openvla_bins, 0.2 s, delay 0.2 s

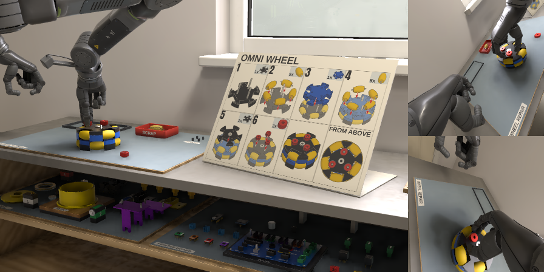R -319 -44 1459, 2 98 22, -21 -21 95, 31, tips 15 23 125, 24 70 125, 6 70 125, -10 40 66, -22 39 59. L -512 -112 1530, 0 98 22, -85 12 -51, 14, tips 17 -27 106, 17 -67 108, 6 -44 74, -10 -40 66, -21 -39 60. Base. Camera 361, -1 -98 -22

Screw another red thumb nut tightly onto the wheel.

128 128 128 128 128 128 84 128 128 128 128 128 128 128 128 128 128 128 128 128 128 128 128 128 128 128 128 128 36 128 128 128 128 128 128 128 128 128 128 128 128 128 128 128 128 128 128
